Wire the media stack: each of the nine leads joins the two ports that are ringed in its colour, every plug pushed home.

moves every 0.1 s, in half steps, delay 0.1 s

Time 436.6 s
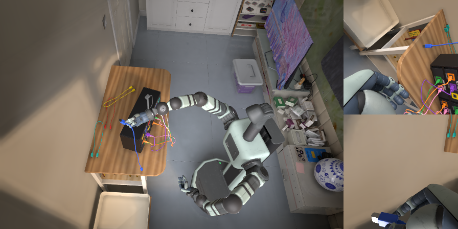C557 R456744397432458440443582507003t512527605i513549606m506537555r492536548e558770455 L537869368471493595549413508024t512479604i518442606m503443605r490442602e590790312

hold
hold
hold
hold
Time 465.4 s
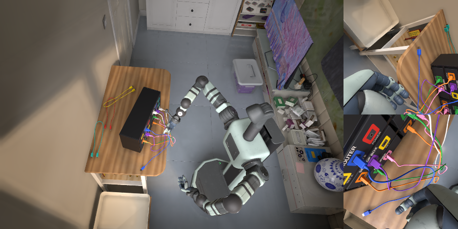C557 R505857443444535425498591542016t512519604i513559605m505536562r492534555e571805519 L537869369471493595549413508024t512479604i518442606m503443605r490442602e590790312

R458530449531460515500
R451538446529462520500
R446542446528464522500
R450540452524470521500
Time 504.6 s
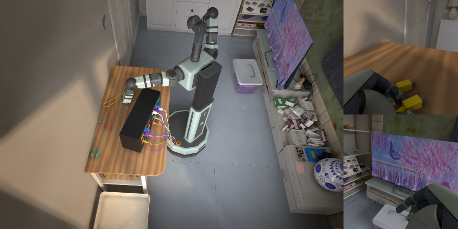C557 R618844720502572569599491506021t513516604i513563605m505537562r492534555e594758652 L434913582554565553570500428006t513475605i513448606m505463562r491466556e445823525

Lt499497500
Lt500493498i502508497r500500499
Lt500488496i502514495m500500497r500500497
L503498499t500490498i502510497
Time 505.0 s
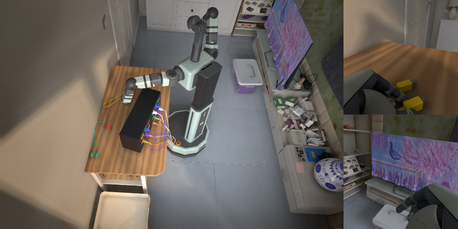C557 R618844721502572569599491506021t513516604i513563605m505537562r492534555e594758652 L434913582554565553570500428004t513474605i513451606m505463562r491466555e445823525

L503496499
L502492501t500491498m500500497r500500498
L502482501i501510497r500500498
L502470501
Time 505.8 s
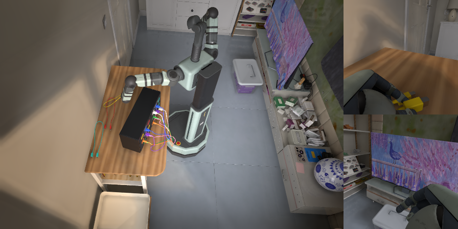C557 R618844720502572570599491506021t513516604i513563605m505537562r492534555e594758652 L434904582554566553570500428003t513473605i513451607m505463556r491466550e446815523

hold
L503494499
L503498499
hold
hold
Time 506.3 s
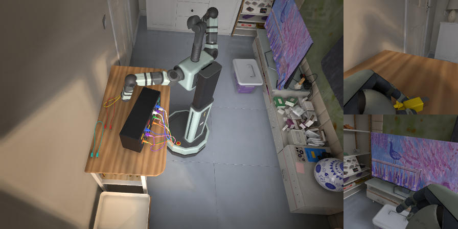C557 R618844720502572569599491506021t513516604i513563605m505537562r492534555e594758652 L434901582554565553570500428003t512473605i513451607m505463555r491465548e446812523

L503490503497498497500
L503478508496498490500
L506460513492496482500
L510448519488494471500
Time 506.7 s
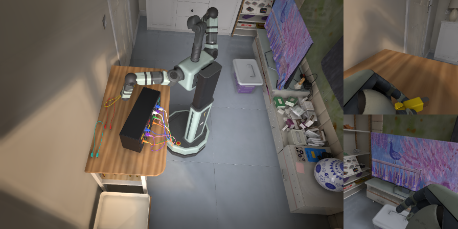C557 R618844720502572569599491506021t513516604i513563605m505537562r492534555e594758652 L435898583557564552570494429003t512473605i513452607m505463555r491465548e446809524

L509432525486494464500
L508424529484494459500
L506422528488494456500
L504420527491494453500
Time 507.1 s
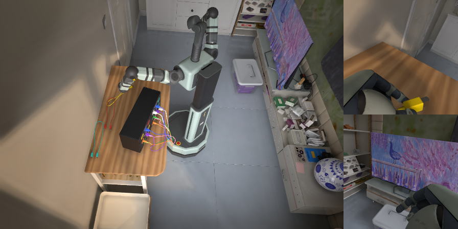C557 R618844721502572569599491506021t513516604i513563605m505537562r492534555e594758652 L437883588571551549568468435003t512473605i513451607m505463555r491465548e448796527

L499422523493496454500i502511496m500499499
L495422522497496454500
L492424520503496454500
L487422521508496454500t501488497i502512496m500500499r500499499
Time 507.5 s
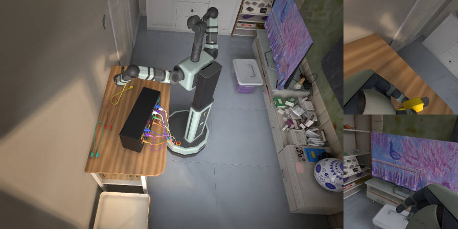C557 R618844721502572569599491506021t513516604i513563605m505537562r492534555e594758652 L436863595584522551552442438004t512474605i513452606m505462554r491465548e451792523

L484424517513496458500t501486496i502514495
L485424516518496460500t501485495i502515494m500500499
L484422513521496463500t502483494i503517493m500500499
L484422513524496467500t502482494i503518493
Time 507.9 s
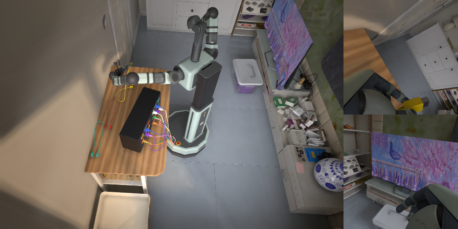C557 R618844720502572569599491506021t513516604i513563605m505537562r492534555e594758652 L433848598585493553537436433003t512473605i513452606m505462554r491464547e450800517

L487422512525496469500
L489420511526496472500
L496418511529496477500
L502418512530498480500
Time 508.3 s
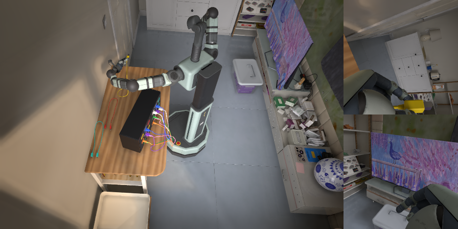C557 R618844720502572569599491506021t513516604i513563605m505537562r492534555e594758652 L429830601578465551525443422002t510472605i519453606m505462553r491464547e449811512

L508414512529498482500t504485496i497515494r500500499
L513414512526498484500t504487496i497513495
L517414511524500488500t504491498i497509497
L522418511522500489500i501511497r500500501
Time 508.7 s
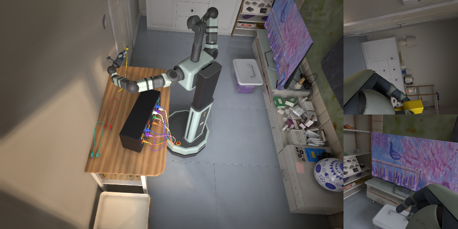C557 R618844721502572569599491506021t513516604i513563605m505537562r492534555e594758652 L430811604572445543520457412003t509473605i514452606m505462553r491464547e449815511

L522428511518500492500m500500501
L520438508514500493500t503489497i502512496
L517454507510500496500
L512472503507500499500
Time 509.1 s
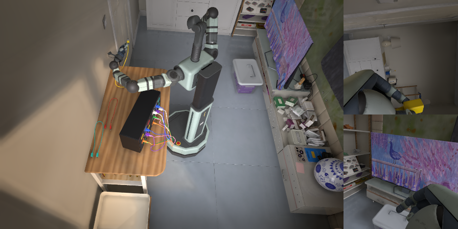C557 R618844721502572569599491506021t513516604i513563605m505537562r492534555e594758652 L433797605568436535517467407004t511473605i513452607m505462554r491464548e449814511

L508486501
L504494500
hold
hold
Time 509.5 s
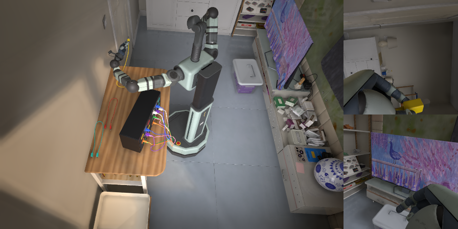C557 R618844721502572569599491506021t513516604i513563605m505537562r492534555e594758652 L434794606568435534517469407004t511473605i513452607m505462554r491464548e449813511

hold
hold
hold
hold
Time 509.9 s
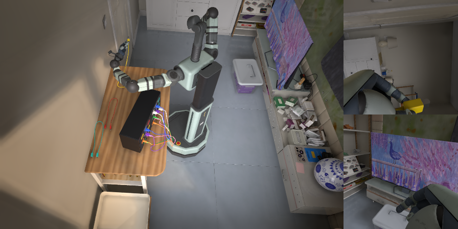C557 R618844720502572569599491506021t513516604i513563605m505537562r492534555e594758652 L434794606568435534517468407004t511473605i513452607m505462554r491464548e449813511

hold
hold
hold
R500498496498494499500 L508488501503500499500
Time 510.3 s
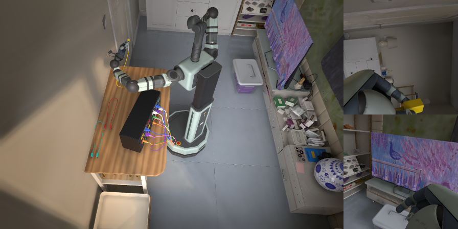C557 R618844720502572569599491506021t513516604i513563605m505537562r492534555e594758652 L434794606568435534517468407004t511473605i513452607m505462554r491464548e449813511

R495496491498486499500 L512476503
R489494485496474500500 L519460506505502498500
R485494479492464499500e531476461 L525444508508504497500
R480492475490456498500e522470446 L533430513510504496500
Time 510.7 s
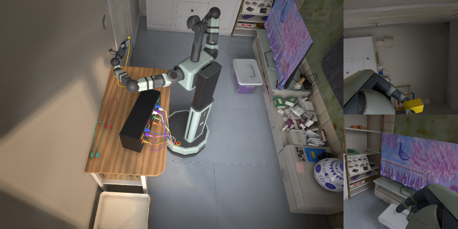C557 R615843718493574567597491521021t513516604i513563605m505537562r492534555e597756649 L436788607568433531515471406004t511473605i513452607m505462554r491464548e450812511

R474490472488450497500e507466434 L536422517510504496500
R473490472486448497500e478470431 L536420519508506497500
R473490472487448499500e459478440 L535424521506508496500
R470488473487446499500e465486458 L536424523504510495500
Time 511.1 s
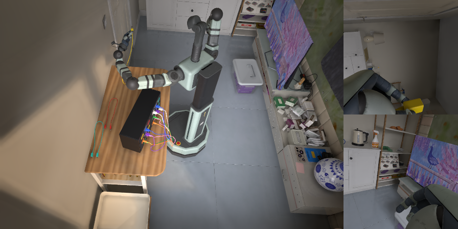C557 R609842712472580554583492555021t513516604i513563605m505537562r492534555e598749636 L444772610567430524511477403004t511473605i513452607m505462554r491464548e449808513

R469488475487444499500e483492474 L537422526501512496500
R469488475487444499500e499496487 L539422531497514497500
R470488473488444497500e509498495 L540422535495516496500
R470490473488444497500e510500502 L537426537493516495500
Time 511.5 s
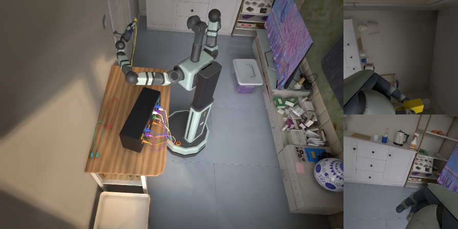C557 R601839704455585528550497587021t513516604i513563605m505537562r492534555e594747628 L452753618567427517499476403004t511473605i513452607m505462554r491464548e448799523

R469492475487444499500e501504513 L532428539493516495500t502488497i502513496
R467490474487444499500e488508525 L530426542491518496500i502512496
R467490476488446497500e478512534 L530428544489518496500t502487497i502514496
R466490473488446497500e473516541 L529428546487514495500t503485496i503515495
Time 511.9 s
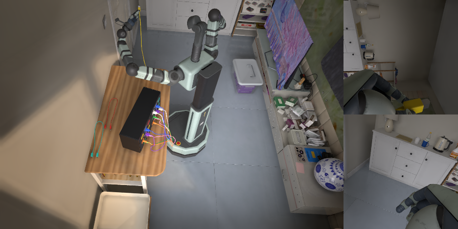C557 R594837699450587504516504599021t513516604i513563605m505537562r492534555e593748631 L458739626567427513487471405004t511473605i513452607m505462554r491464548e448794532

R466490473487444499500e471520546 L526428543487510495500t503484495i503517494m500500499
R466490471487444499500e478522543 L525422538488506497500t503482494i503519493r500500499
R468490472487446499500e493514527 L522422537490500498500t503483495i502517494
R471490475490452498500 L519422533494492500500t503485496i501515495
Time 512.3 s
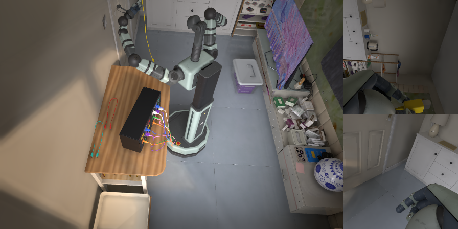C557 R586835691458587473470514594021t513516604i513563605m505537562r492534556e587752640 L463721637565426517480462410002t510473605i517453607m505462553r491464547e453784550

R474492479492460499500 L517418526497484501500t503487496i499513495
R479494483494470500500 L516414519499476502500t504488497i498512496
R488496487496480500500 L513414516502468505500r500500501
R495496491 L511412511503460508500t504485496i501512496
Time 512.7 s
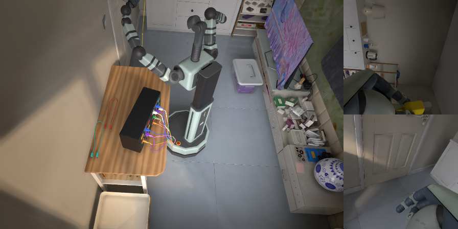C557 R582834688466586461449519584021t513516604i513563605m505537562r492534555e588753642 L466706643564428526493460409004t509475605i514454606m505462553r491464547e460776555

R499498497498498499500 L510414506505456509500t504483495i502514495
L509420504505458509500t504481494i503515494
L507434503505462509500t504480494i503517493r500500499
L504452501504470506500t504482495i503516494
